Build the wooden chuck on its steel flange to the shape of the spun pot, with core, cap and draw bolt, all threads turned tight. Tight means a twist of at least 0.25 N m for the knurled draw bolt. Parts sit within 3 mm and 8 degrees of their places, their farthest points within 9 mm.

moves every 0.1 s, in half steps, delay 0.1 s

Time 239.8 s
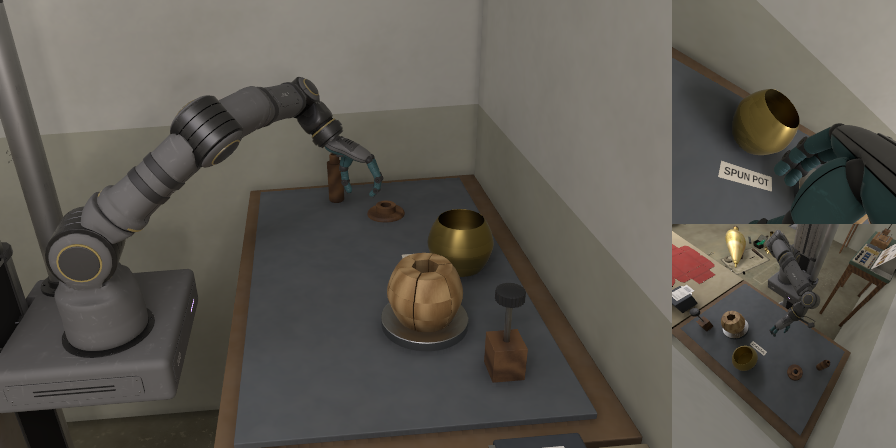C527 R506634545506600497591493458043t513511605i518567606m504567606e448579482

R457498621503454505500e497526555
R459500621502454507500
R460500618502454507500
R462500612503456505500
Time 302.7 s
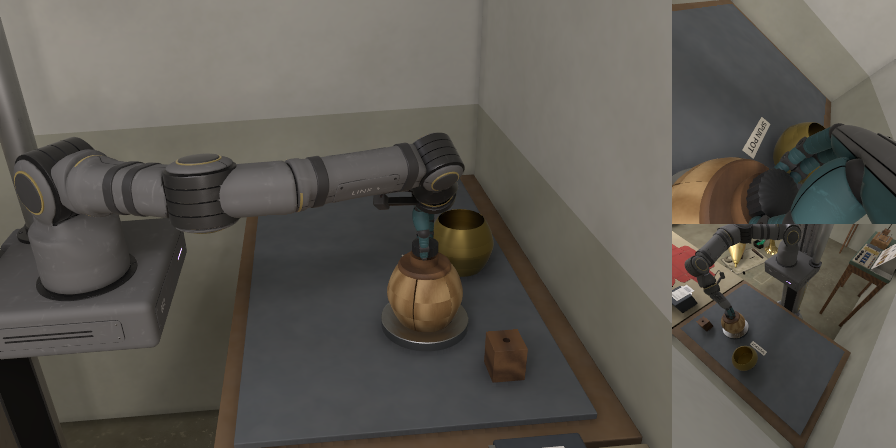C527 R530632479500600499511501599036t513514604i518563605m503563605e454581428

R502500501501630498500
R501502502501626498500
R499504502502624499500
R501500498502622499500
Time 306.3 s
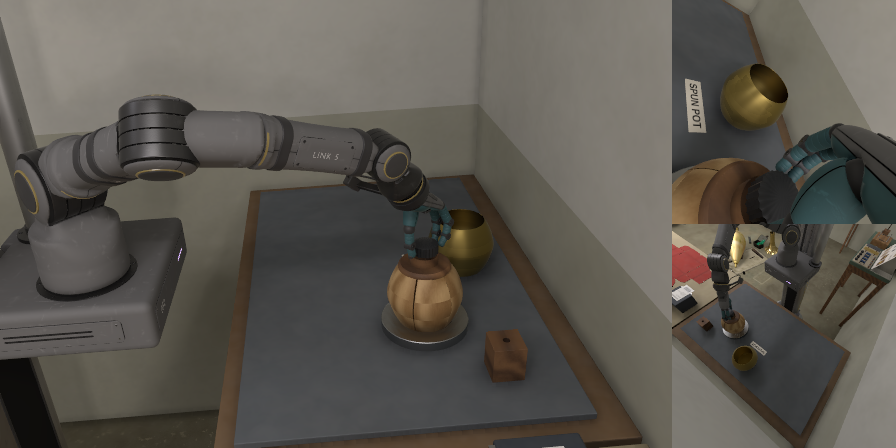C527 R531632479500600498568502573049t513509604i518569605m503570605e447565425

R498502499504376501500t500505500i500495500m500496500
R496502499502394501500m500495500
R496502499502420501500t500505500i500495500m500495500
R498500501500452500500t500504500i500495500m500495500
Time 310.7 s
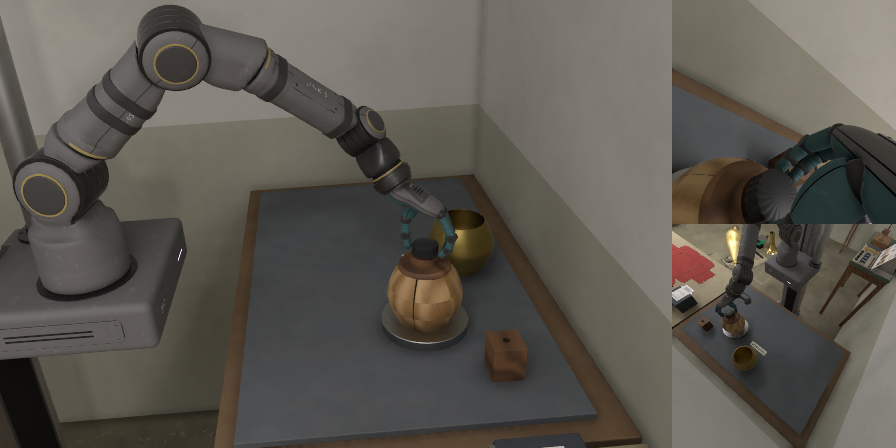C527 R531632479499600499593500463049t513508605i518569605m503569605e445543459

R500504500502378501500
R502500499504378501500
R503494497504378499500t500501500i500499501m500499501
R504490495506388500500t500505500i500495501m500495501
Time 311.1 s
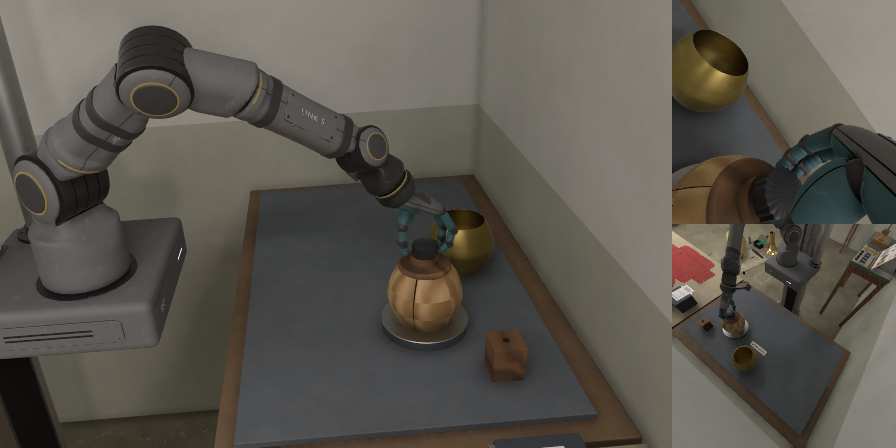C527 R530633480499600497594502535049t513508605i518569605m503569605e445549437

R502492494506406500500
R501498496504436501500t500505500i500495500m500495500
R499502498502466501500t499504500i500494500m500494500
Rt499504500i500493500m500494500
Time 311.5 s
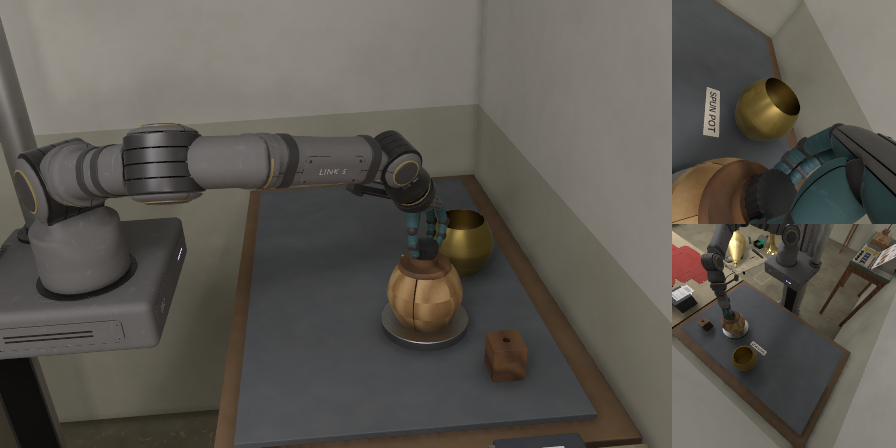C527 R530632479500600500559500581040t513512605i518565606m503565606e448570423

Rt500501499i500498499m501499499
Rt500507499i499495499m501498499
Rt501513498i499491498m501496498
R500500500500516500500t501515498i499489498m500494499
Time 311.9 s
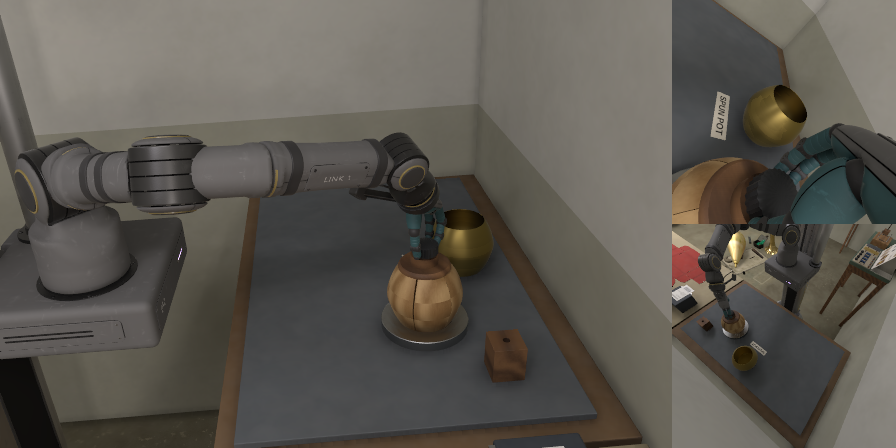C527 R530632479500600500555500584037t513514604i518563606m503563606e448572423

R500500500500540500500
R500500500498572499500t501515497i500488497m500493498e481414524
R500502500498598501500i500489498
R500504500499614502500
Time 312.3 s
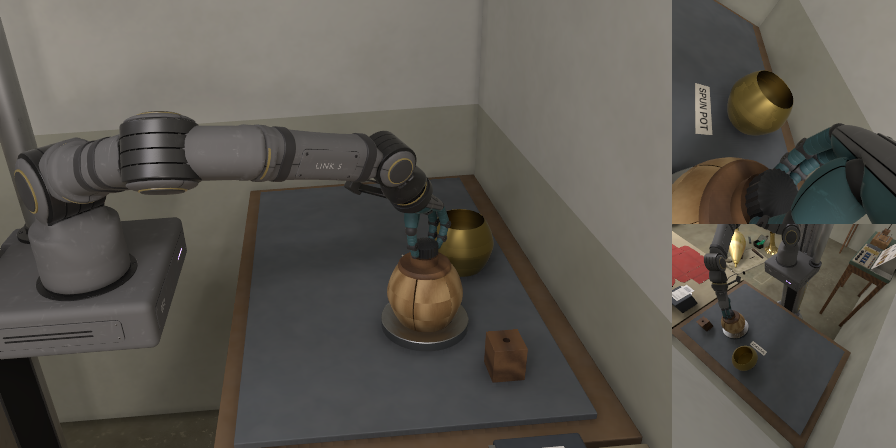C527 R530632479500600499574501567035t513514604i518562605m503562605e447566424

R498502499500620500500
R499500498501624498500e488406667
R501498496501628498500
R504498495499632498500
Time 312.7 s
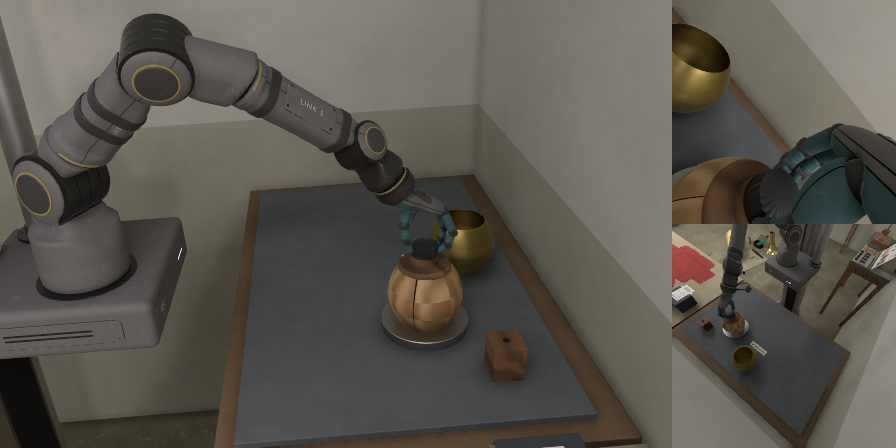C527 R530632479498600499599502513035t511515604i519563606m503563605e444544446

R502498494499636498500
R501500496496636499500
R501500496498636499500e548564566
R499500498498634499500
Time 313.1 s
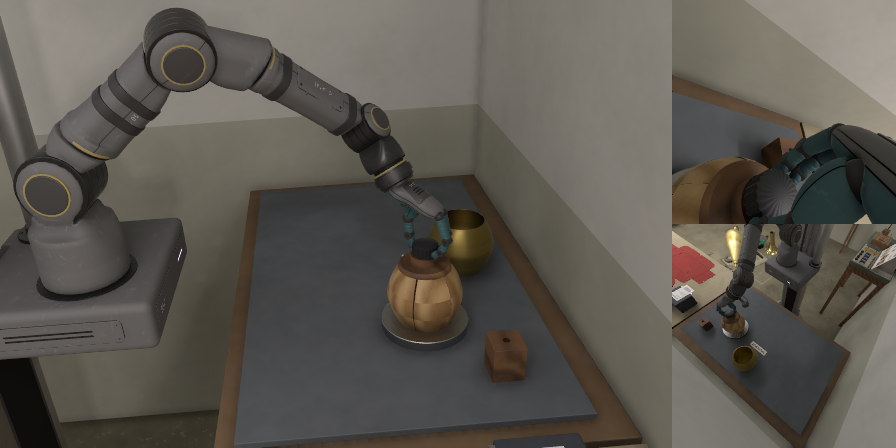C527 R531632479499600500573501432035t513514604i519562606m503562605e447545463

R499500498498634499500
R497500497498626499500t502510499i499494499m500497500
R499500498498608499500t501502500i500499500m500499500
R497500497500580500500t501499500i500501500m500501500
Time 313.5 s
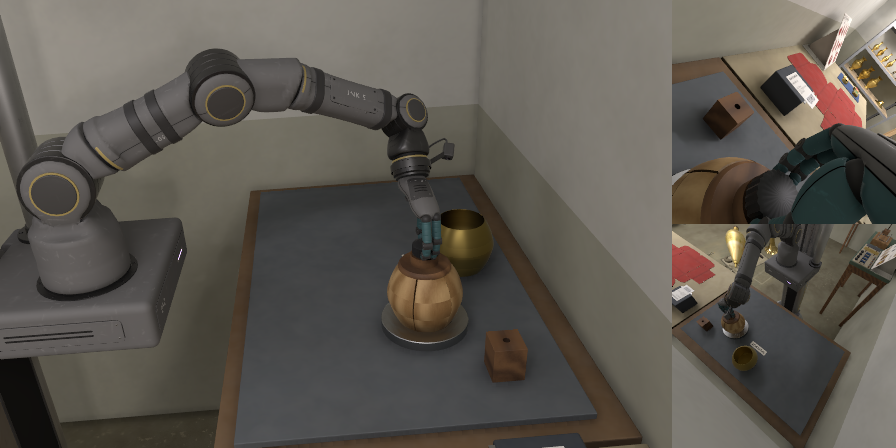C527 R531632478500600500505500400036t512513604i518562606m503562605e456561474

R496500499500546500500t500499500i500502500m500502500
Rt501498500i500502500m500502500
Rt501498500i500503500m500503500
R501498498500492500500t500495500i500507500m500506500
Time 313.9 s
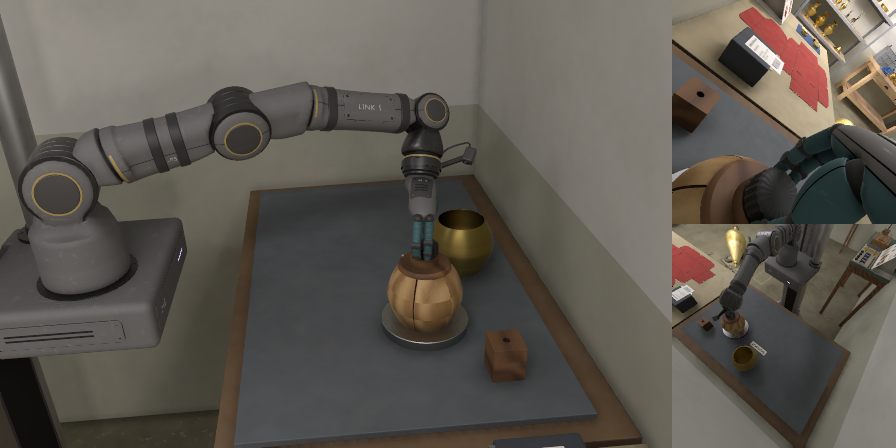C527 R530632478500600500478500403040t513511604i519564606m503564605e460576478

R502498499500470500500t500497500i499506500
R503498497500442500500e480408469
R501498498500408500500
R500498500500386500500
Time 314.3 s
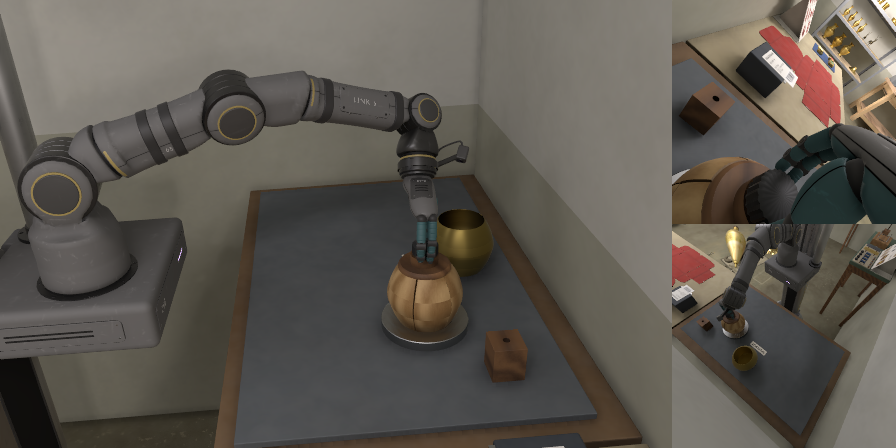C527 R531632478500600500497500400049t513508604i518570606m503569605e459569477

R498498501500372500500e447386443
R498500501499370502500
R498500501501370502500
R498500501501370502500
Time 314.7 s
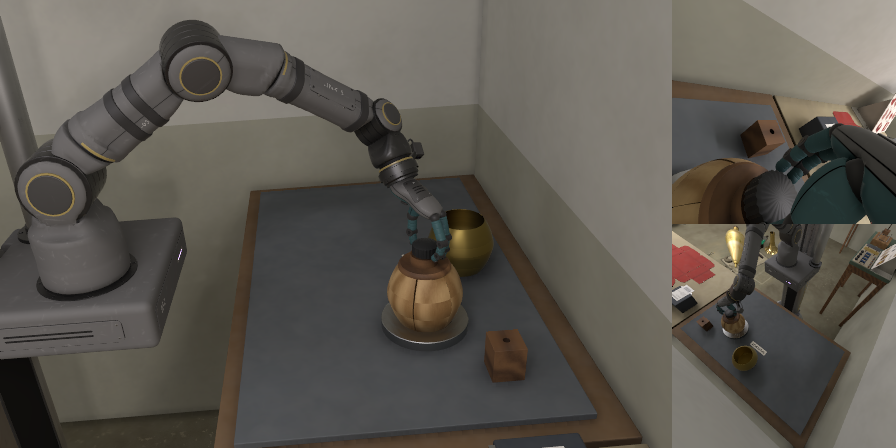C527 R531632478500600499565499424049t513508604i518570606m503569605e451550468

R497500503502370501500
R496502501502370501500
R498502501502374501500e492514381
R498504499502378501500
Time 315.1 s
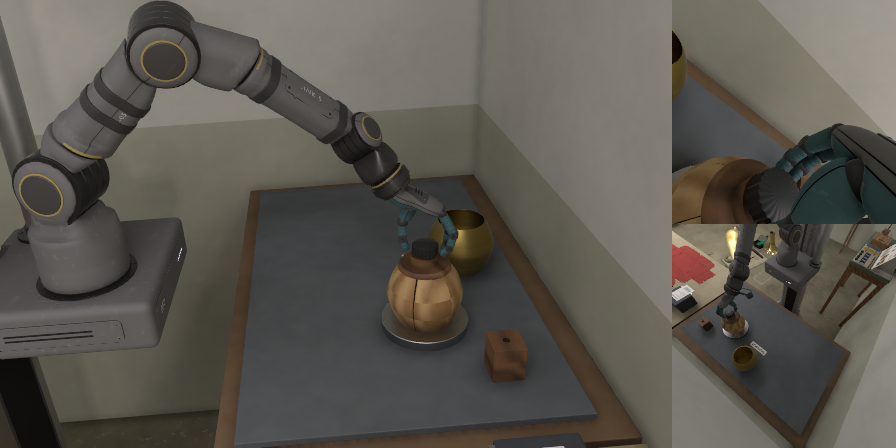C527 R530632479499600499600501491049t513508604i518570606m503569605e444541457

R500500500504382501500
R503494497504384501500t500504500i500499500m500498500
R505492495506396500500t500506500i500496500m500495500
R504494495506412500500t500506500
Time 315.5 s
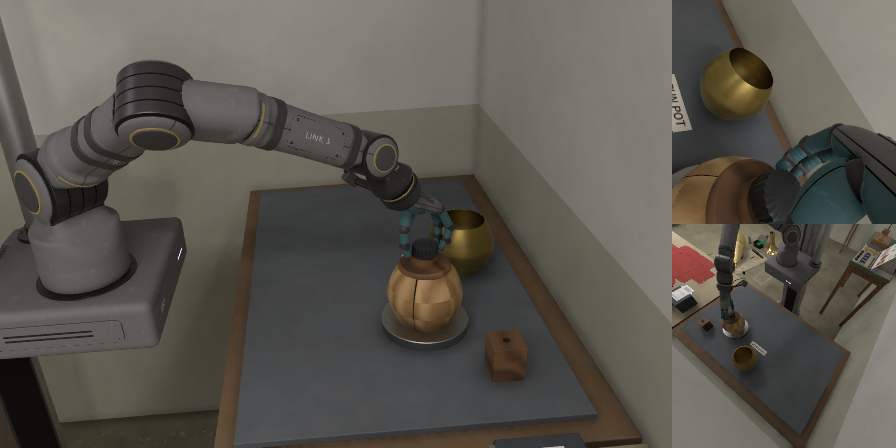C527 R530632480499600498582502557047t513509604i518570606m503569605e445554432

R501498496504442499500t500505500i500496500m500495500
Rt500501500i500495500m500495500
Rt500499500i500495500m500495500
Ri500494500m501500500
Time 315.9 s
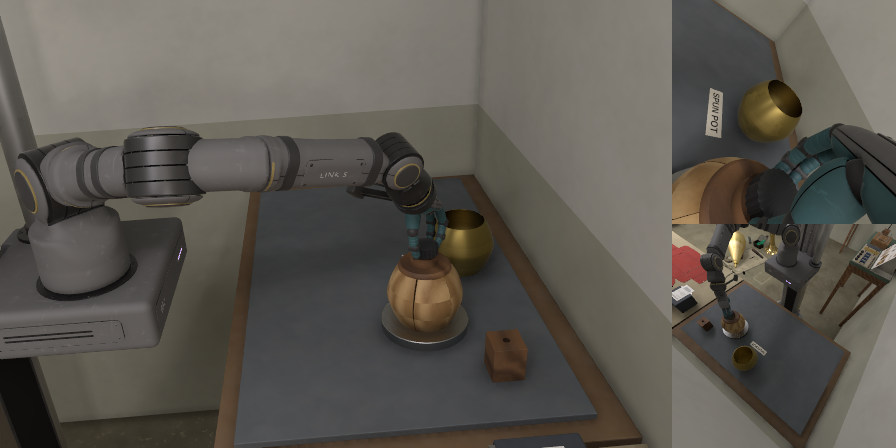C527 R530632479500600500560500580039t513513605i518565606m503564606e448570423

Rt500504499i500498499m501499499
R498500499499502502500t500511499i500495499m500497499
R498500499500520500500t500515498i500493499m500495499
R500500500500544500500t500510499i500493499
R500502500498578499500t501510499m500494499e482404543
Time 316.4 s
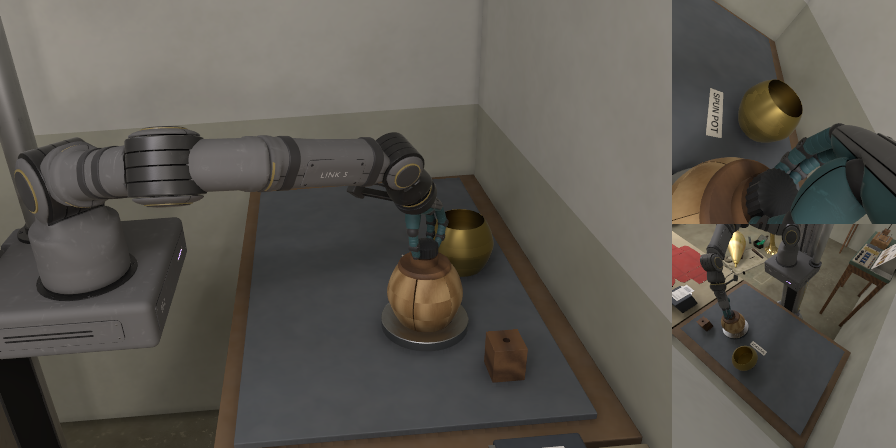C527 R530632479500600500562500579036t513514604i518563605m503563605e448569423

R500504500498602501500i499493499
R498504499499616502500
R499502498500620500500t502513498i499492499
R501500496501622498500t503514497i499491498m501493498
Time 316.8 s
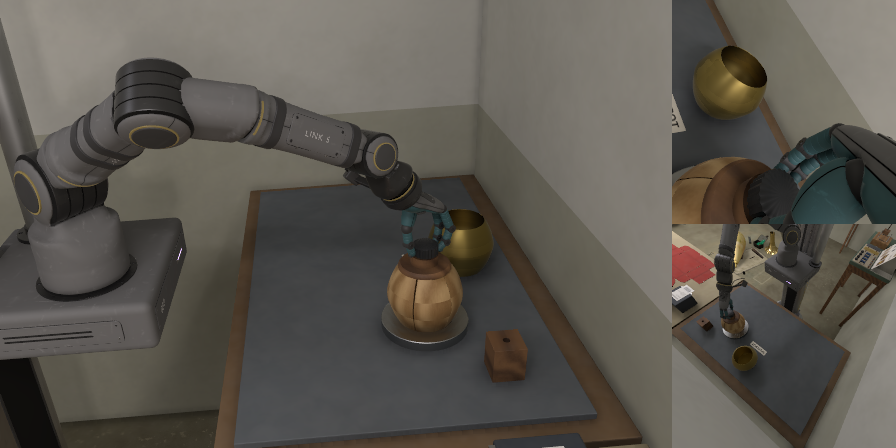C527 R530632479499600499592502538036t512515604i518563605m503563605e445551435

R502498494501626498500t503515497i499490498
R502498494499628498500t503514497
R501498496498628499500e529528575
R499498496498626499500t501513498m500494499
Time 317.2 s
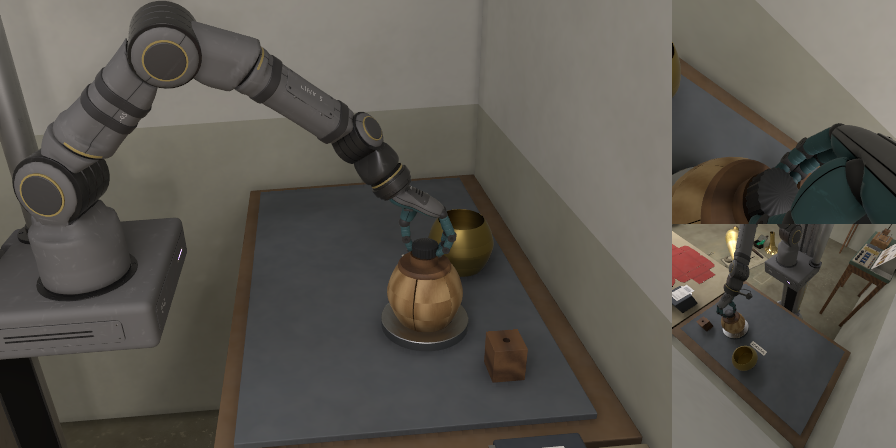C527 R531632479499600501595501468036t514515604i518563605m503563605e445542459

R499498496498626499500t500510498i500493499m500496499
R499500496498626499500
R497500497498626499500t499510499i500495499m500497499
R497500497498610501500t500505500i499498500m500499500
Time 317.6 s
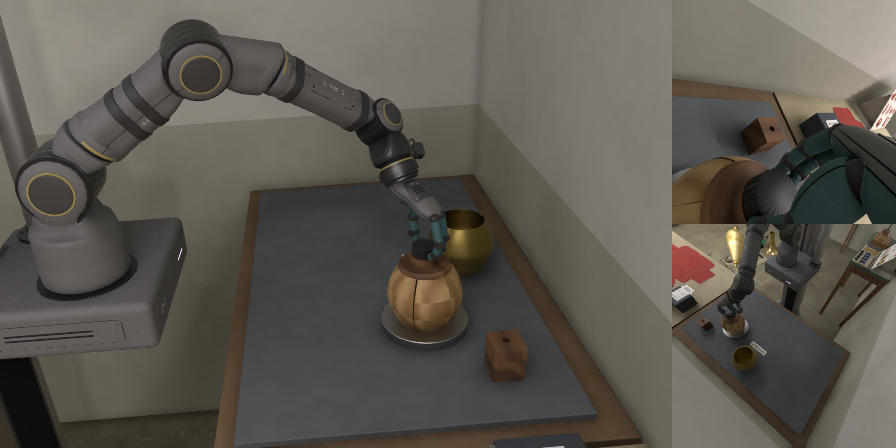C527 R531632478500600500548501412036t514513604i518562605m503562605e452551470

R497498497498590501500t501500500i499501500m500501500
R497498497499558502500t501499500i500502500m500501500
R497498497500530500500t501499500i500502500m500502500
Rt501498500i500503500m500503500
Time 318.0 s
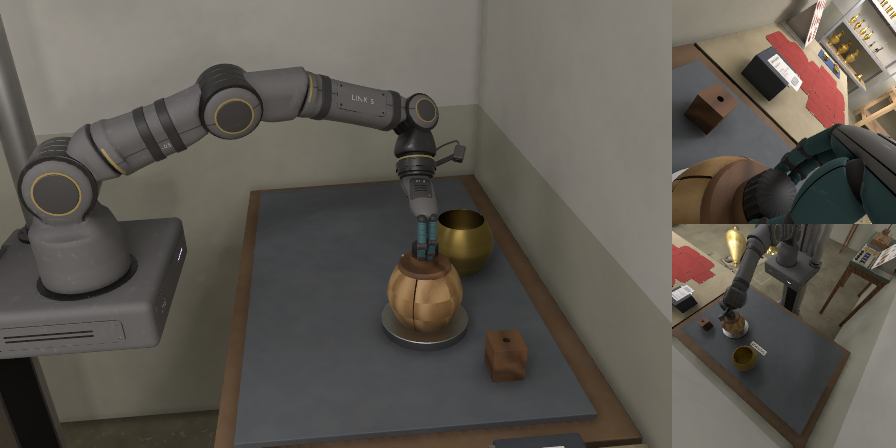C527 R530632478499600500493500400039t513512605i518564605m503563605e459568477

Rt501496500i500505500m500506500
R501500498500480500500t500495500i500505500m500506500
R502500501500456500500t499498500e484442477
R502498501500420500500
